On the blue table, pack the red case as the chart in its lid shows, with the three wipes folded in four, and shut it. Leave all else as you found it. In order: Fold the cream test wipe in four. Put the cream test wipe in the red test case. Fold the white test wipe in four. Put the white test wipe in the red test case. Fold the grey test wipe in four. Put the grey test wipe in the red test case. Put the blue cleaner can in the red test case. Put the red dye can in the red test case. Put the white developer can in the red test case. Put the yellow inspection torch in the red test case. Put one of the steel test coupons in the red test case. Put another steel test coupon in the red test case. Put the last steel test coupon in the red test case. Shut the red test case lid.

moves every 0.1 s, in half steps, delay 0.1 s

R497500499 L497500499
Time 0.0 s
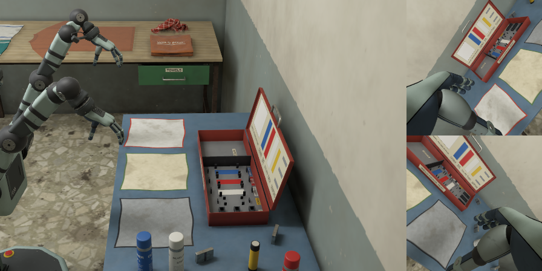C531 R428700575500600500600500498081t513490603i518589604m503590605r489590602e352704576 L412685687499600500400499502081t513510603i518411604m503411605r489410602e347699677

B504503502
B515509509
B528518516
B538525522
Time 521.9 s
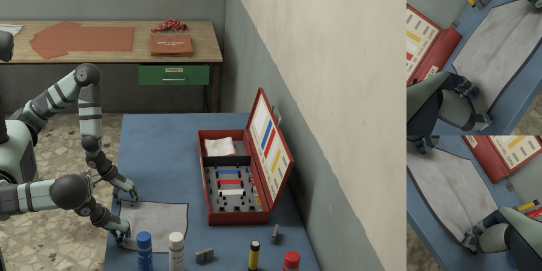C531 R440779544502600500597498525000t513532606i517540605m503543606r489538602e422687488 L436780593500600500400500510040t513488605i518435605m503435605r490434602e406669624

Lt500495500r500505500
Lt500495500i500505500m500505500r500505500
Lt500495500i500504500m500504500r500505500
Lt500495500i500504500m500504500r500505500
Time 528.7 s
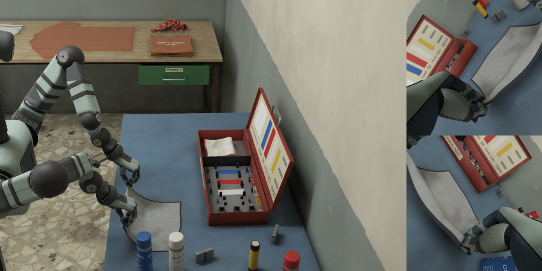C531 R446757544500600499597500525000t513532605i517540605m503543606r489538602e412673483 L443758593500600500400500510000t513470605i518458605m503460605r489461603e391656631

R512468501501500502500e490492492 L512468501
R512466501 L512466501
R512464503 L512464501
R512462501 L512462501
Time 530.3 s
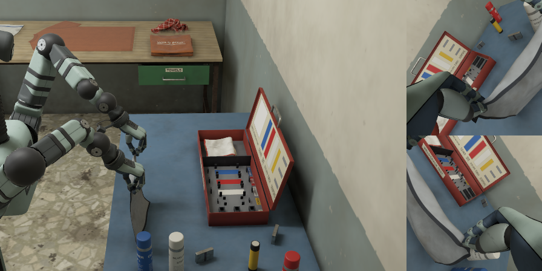C531 R453724545499600500597501525000t513532605i517540605m503543606r489538602e400662480 L450725594500600500400500510000t513470605i518458605m503460605r489461603e374648636

R498470501 L498470501e502506514
R498474501 L498474501e502504508
R497486499 L497486499
hold
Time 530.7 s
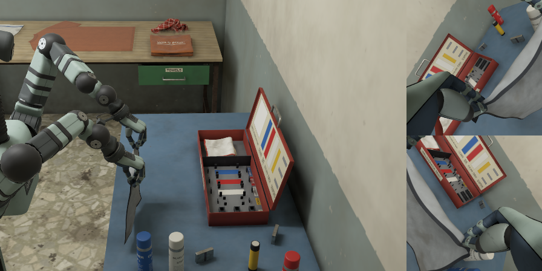C531 R453718545499600500597501525000t513533605i517540605m503543606r489538602e398660481 L450719594500600500400500510000t513470605i518458605m503460605r489461603e374649640

hold
hold
L498498501
hold
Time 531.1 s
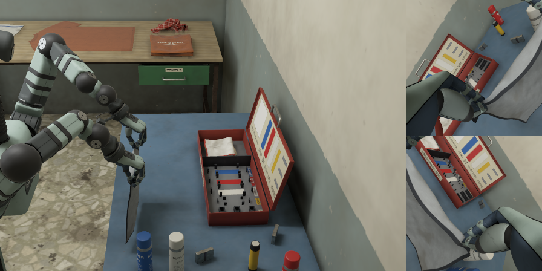C531 R454718545499600500597501525000t513533605i517540605m503543606r489538602e398660481 L450719594500600500400500510000t513470605i518458605m503460605r489461603e374649640

hold
hold
R498498501
hold
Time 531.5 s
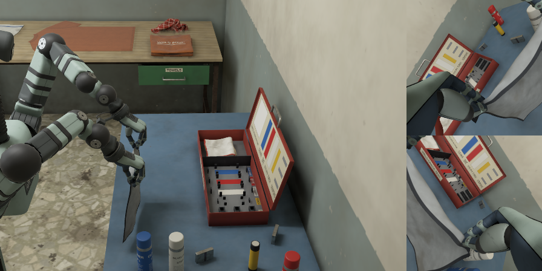C531 R453718545499600500597501525000t513533605i517540605m503543606r489538602e398660481 L450719594500600500400500510000t513470605i518458605m503460605r489461603e374649640

hold
hold
hold
hold
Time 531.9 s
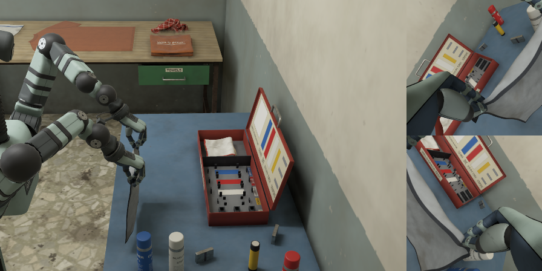C531 R454718545499600500597501525000t513533605i517540605m503543606r489538602e398660481 L450719594500600500400500510000t513470605i518458605m503460605r489461603e374649640

B500503500
B500508500
B500515500
B500521500
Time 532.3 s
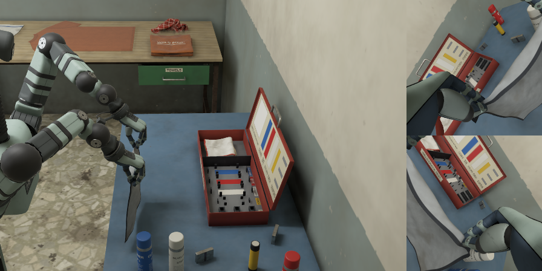C531 R453718546499600500597501525000t513533605i517540605m503543606r489538602e398660482 L450719595500600500400500510000t513470605i518458605m503460605r489461603e374649641

B500527499
B500533499
B500538500
B500543500
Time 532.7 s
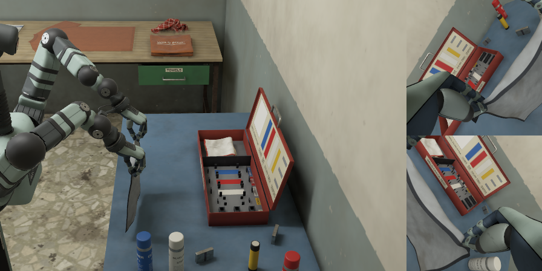C531 R452718560499600500597501525000t513533605i517540605m503543606r489538602e397660494 L449719609500600500400500510000t513470605i518458605m503460605r489461603e373649653

B500548499
B500553499
B500557499
B500560499
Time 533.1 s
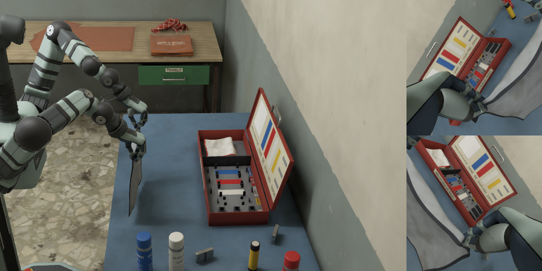C531 R451718581499600500597501525000t513533605i517540605m503543606r489538602e395660515 L447719630500600500401500510000t513470605i518458605m503460605r489461603e372649674

B500563499
B500565499
B500567499
B501568500
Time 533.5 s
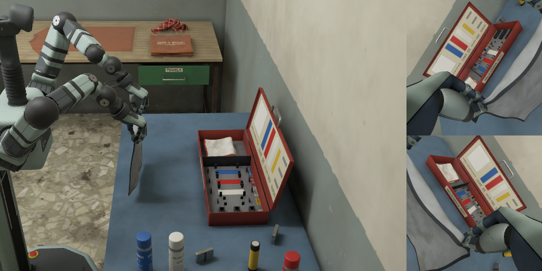C531 R448718609499600500597501525000t513533605i517540605m503543606r489538602e392660542 L445719658500600500401500510000t513470605i518458605m503460605r489461603e370649701

B501569500
B500569499
B500569499
B500569499
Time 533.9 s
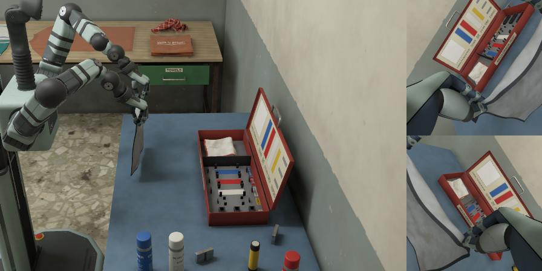C531 R446718640499600500597501524000t513533605i517540605m503543606r489538602e390660572 L443719689500600500401500511000t513470605i518458605m503460605r489461603e368649732

B500567499
B500564499
B500561499
B500559499
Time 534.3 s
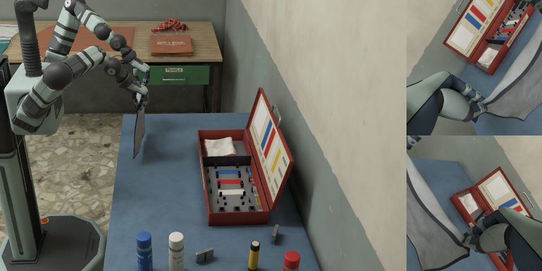C531 R444718669499600500597501524000t513533605i517540605m503543606r489538602e388660602 L441719718500600500401500511000t513470605i518458605m503460605r489461603e366649761

B500555499
B500551499
B500546499
B500541500
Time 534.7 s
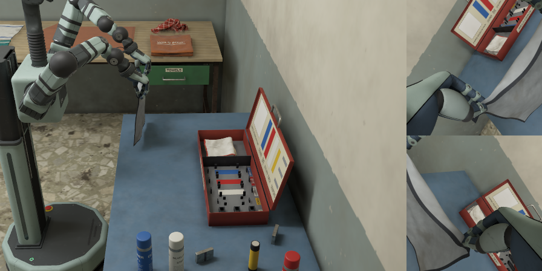C531 R442718693499600500597501524000t513533605i517540605m503543606r489538602e386660627 L439719742500600500401500511000t513470605i518458605m503460605r489461603e365649786

B500536500
B500530500
B500524500
B500518499
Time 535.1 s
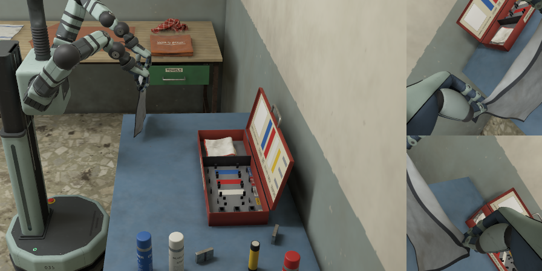C531 R441718708499600500597501524000t513533605i517540605m503543606r489538602e385660643 L438719757500600500401500511000t513470605i518458605m503460605r489461603e363649802

B500512499
hold
hold
hold
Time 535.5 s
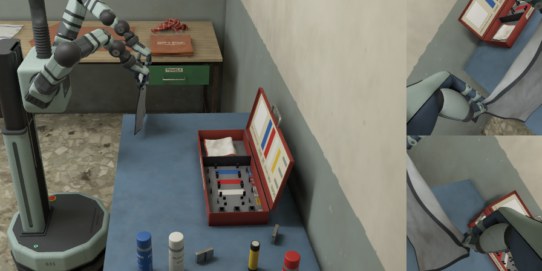C531 R441718712499600500597501524000t513533605i517540605m503543606r489538602e384660648 L438719761500600500401500511000t513470605i518458605m503460605r489461603e363649808

hold
hold
hold
hold
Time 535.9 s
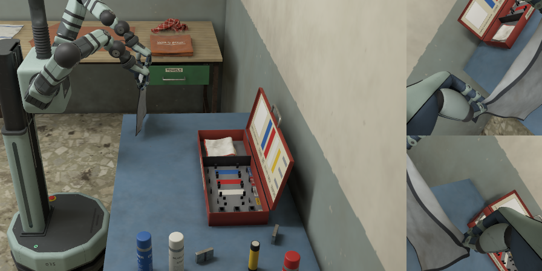C531 R441718711499600500597501524000t513533605i517540605m503543606r489538602e384660648 L438719760500600500401500511000t513470605i518458605m503460605r489461603e363649807

hold
hold
hold
hold
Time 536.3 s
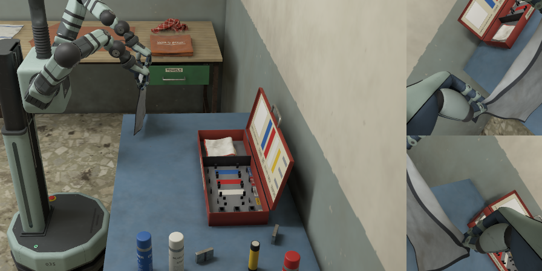C531 R441718711499600500597501524000t513533605i517540605m503543606r489538602e384660648 L438719760500600500401500511000t513470605i518458605m503460605r489461603e363649807

hold
hold
hold
hold
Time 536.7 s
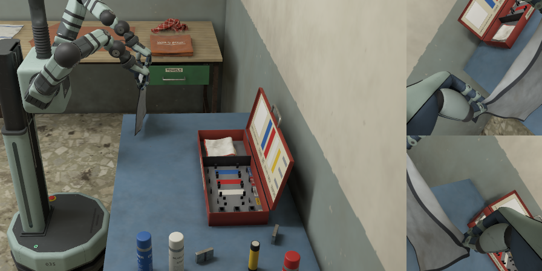C531 R441718711499600500597501524000t513533605i517540605m503543606r489538602e384660648 L438719760500600500401500511000t513470605i518458605m503460605r489461603e363649807

hold
hold
hold
hold
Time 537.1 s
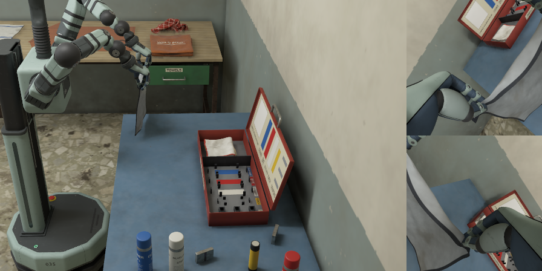C531 R441718711499600500597501524000t513533605i517540605m503543606r489538602e384660648 L438719760500600500401500511000t513470605i518458605m503460605r489461603e363649807

R498500501
R496504506 L492500506
R495510513 L488502512e502508519
R494512516 L487504515e505512524
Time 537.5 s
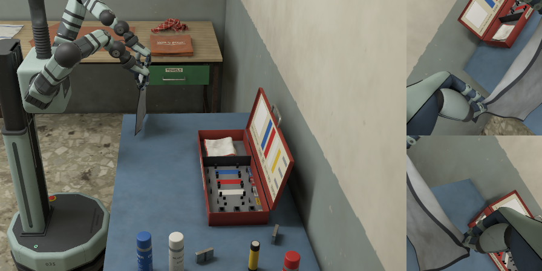C531 R441719712499600500597501524000t513533605i517540605m503543606r489538602e384660648 L437719761500600500401500511000t513470605i518458605m503460605r489461603e363649808

R497514517499498498500 L488506517500498500500e504512522
R498516514 L490506516e505510520
R497516512 L492504512e507510519
R496516511 L493506510500498500500e509510515
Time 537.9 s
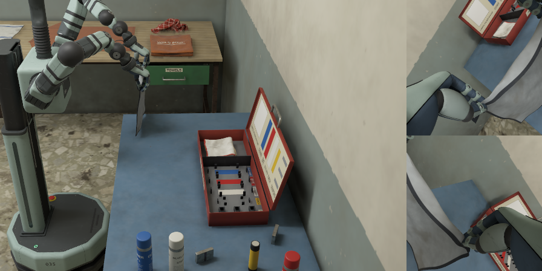C531 R441722715500600500597500524000t513533605i517540605m503543606r489538602e386660651 L435721764500600500401500510000t513470605i518458605m503460605r489461603e363652813

R497516508500498500500 L495510509e510512513
R499516503 L500510504e511510506
R504518500 L507512501
R511518499 L513514500
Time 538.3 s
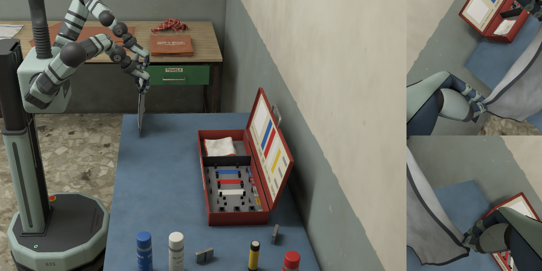C531 R441726717500600500597500525000t513533605i517540605m503543606r489538602e388661652 L435723766500600500400500510000t513470605i518458605m503460605r489461603e365654816

R515518500 L520516500
R518518501 L522518501
R519518502 L523520502
R519520502 L521518503500500500500
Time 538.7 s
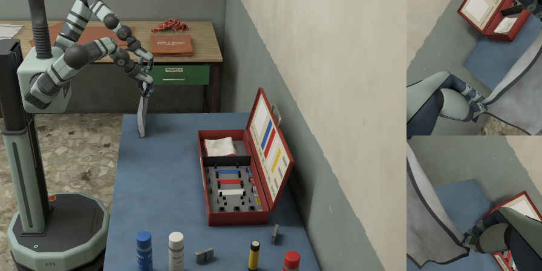C531 R445731717500600500597500525000t513533605i517540605m503543606r489538602e391663653 L440727766500600500400500510000t513470605i518458605m503460605r489461603e369655815

R518518501500500500500 L519518502
R515518500501500502500 L518518501499500503500
R515516500501500502500 L520520500
R516518501499500503500 L521520502501500502500
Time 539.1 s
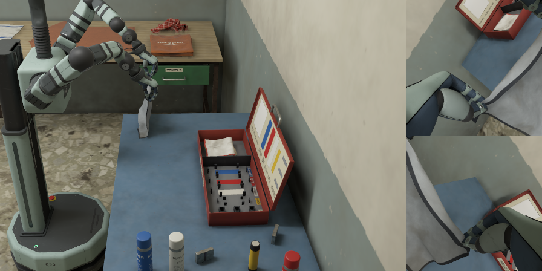C531 R449735717499600500597501525000t513533605i517540605m503543606r489538602e394666654 L445731767498600499400498510000t513470605i518458605m503460605r489461603e373657814

R516518501 L521520502501500502500
R516516501501500502500 L519520502e520508486
R516516501 L518520501498500501500
R516516501501500502500 L518520501499500503500
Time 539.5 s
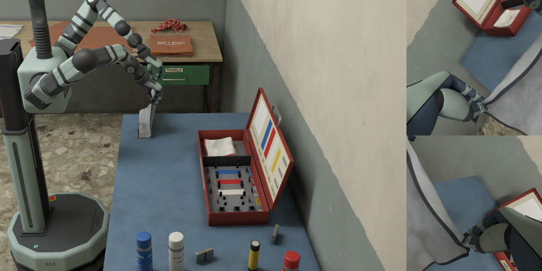C531 R453739718497600500597503525000t513533605i517540605m503543606r489538602e397668656 L450736767497600500401497510000t513470605i518458605m503460605r489461603e378659812

R518518501499500503500 L519520502
R518518501 L521520502
R516518501 L521520502
R516518501 L516520501
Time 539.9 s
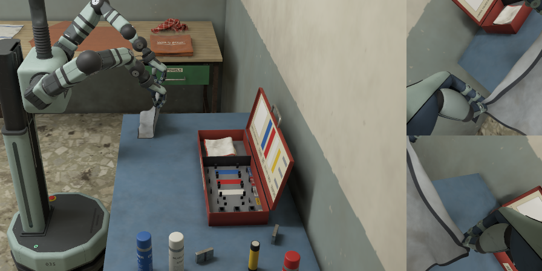C531 R457743718495600499597505525000t513533605i517540605m503543606r489538602e400671658 L455741767496600499401496510000t513470605i518458605m503460605r489461603e382662810

R516516501 L516518501
R513516500501502497500 L516518501501500497500
R513516500 L518518501
R516516501501500497500 L516518501499500498500
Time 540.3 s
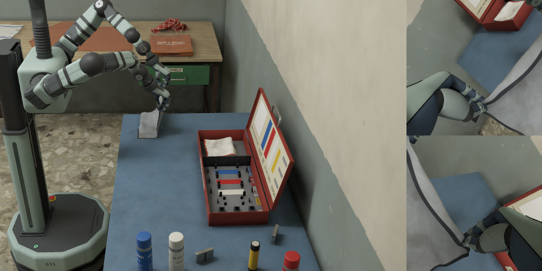C531 R461747718496600500597504525000t513533605i517540605m503543606r489538602e402673660 L459746768497600500401497510000t513470605i518458605m503460605r489461603e386665809

R516516501 L516516501
R513516500498500496500 L514516502501500497500
R513516500 L513514500500500496500
R512514501501500497500 L513512500
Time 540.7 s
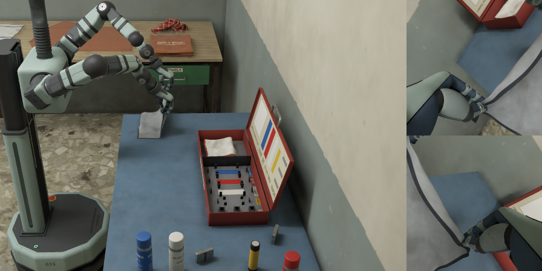C531 R465751719498600499597502525000t513533605i517540605m503543606r489538602e404676661 L463750768498600500400498510000t513470605i518458605m503460605r489461603e389668808

R512512501 L512512501
R512512501501500497500 L512514501501500497500
R511512499 L512512501
R509510500 L509510500
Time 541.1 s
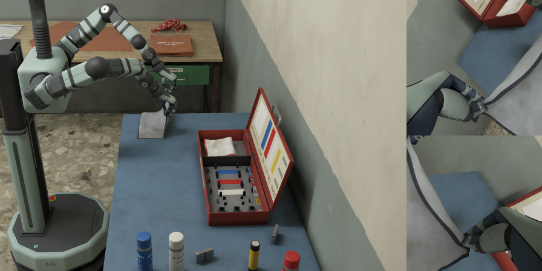C531 R468754719499600500597501525000t513533605i517540605m503543606r489538602e406678662 L466753768500600500400500510000t513470605i518458605m503460605r489461603e391670807

R509510500 L507510501
L504506500
hold
hold
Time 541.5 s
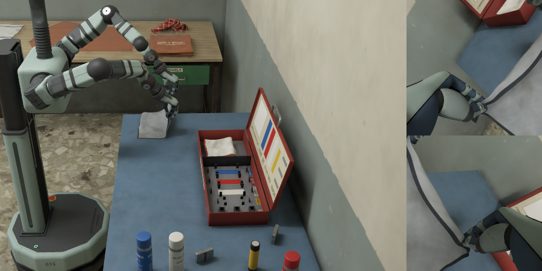C531 R470756719499600500597501525000t513533605i517540605m503543606r489538602e407680663 L468755768500600500400500510000t513470605i518458605m503460605r489461603e393672806

hold
hold
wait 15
R503498501 L503498501
R507498501 L509498500
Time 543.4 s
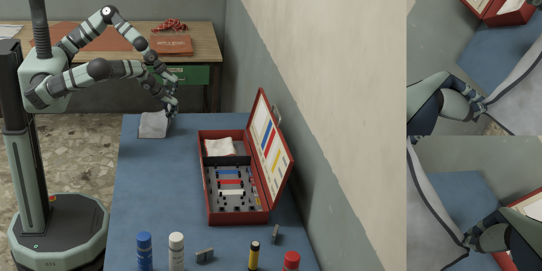C531 R470756719500600500597500525000t513533605i517540605m503543606r489538602e407680663 L468755768500600500400500510000t513470605i518458605m503460605r489461603e393672806

R511498499e508512503 L512498501
R513498500 L514498502
R513498500499500498500 L517498503
R512500503 L517498503499500498500
